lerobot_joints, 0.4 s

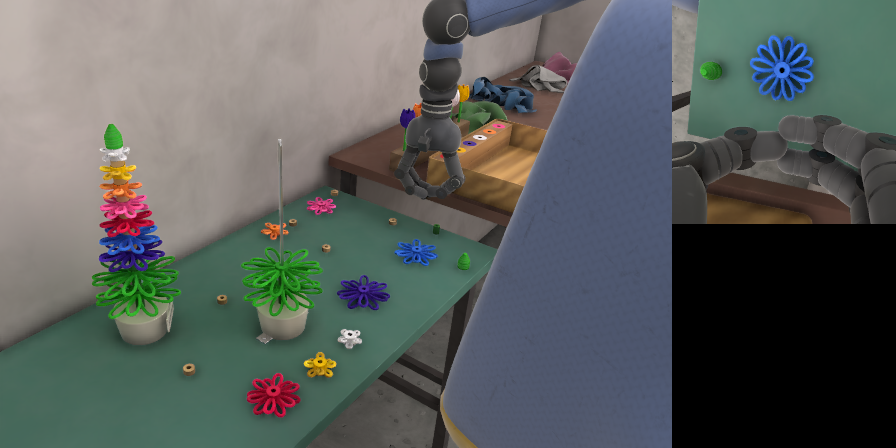R joints 112 53 -121 123 -72 4 133, 622 -315 121, -1 0 -100, 91 41 -1, 0, tips 0 -9 157, 15 5 159, -15 5 159. Torso joints 591. Camera -119 553 674, 67 -56 -49, -63 -78 3
{"j1.pos": 111.8, "j2.pos": 52.7, "j3.pos": -121.2, "j4.pos": 123.0, "j5.pos": -72.2, "j6.pos": 3.7, "j7.pos": 133.2, "grip.pos": 0, "thumb_x.pos": 0.0, "thumb_y.pos": -9.0, "thumb_z.pos": 156.9, "index_x.pos": 15.2, "index_y.pos": 5.0, "index_z.pos": 159.0, "middle_x.pos": -15.2, "middle_y.pos": 5.2, "middle_z.pos": 159.2, "t1.pos": 590.7}

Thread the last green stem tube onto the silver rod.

{"j1.pos": 110.7, "j2.pos": 53.8, "j3.pos": -121.9, "j4.pos": 122.0, "j5.pos": -71.9, "j6.pos": 1.9, "j7.pos": 131.7, "grip.pos": 10, "thumb_x.pos": 0.0, "thumb_y.pos": -21.9, "thumb_z.pos": 160.4, "index_x.pos": 15.2, "index_y.pos": 20.4, "index_z.pos": 160.5, "middle_x.pos": -15.2, "middle_y.pos": 20.6, "middle_z.pos": 160.6, "t1.pos": 590.8}
